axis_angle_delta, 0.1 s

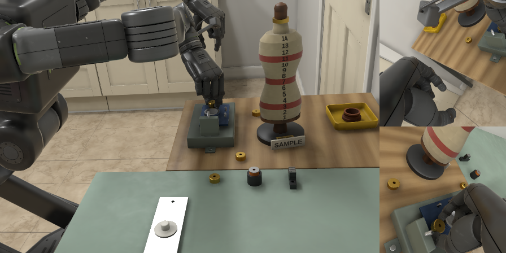R 465 35 60, 0 0 -100, 63 -78 0, 10, tips 14 29 124, 15 64 125, 7 43 69, -10 40 61, -22 40 55. L 450 246 138, 0 0 -100, -86 51 0, 18, tips 15 -24 125, 16 -70 126, 6 -44 74, -10 -41 66, -22 -39 60. Base. Camera 559 -919 518, -15 86 -48, 99 11 -10

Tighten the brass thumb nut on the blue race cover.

right position: 0.0 0.0 0.0; rotation: 0.00 0.00 1.00 16.5; gripper: 1.3; thumb: 0.1 -0.1 0.0; index: 0.0 0.2 0.0; middle: 0.0 0.0 0.0; ring: 0.0 0.0 0.0; little: 0.0 0.0 0.0
left position: 0.0 0.0 0.0; gripper: 1.8; thumb: 0.0 0.0 0.0; index: 0.0 0.0 0.0; middle: 0.0 0.0 0.0; ring: 0.0 0.0 0.0; little: 0.0 0.0 0.0
base: 0.0 0.0 0.0
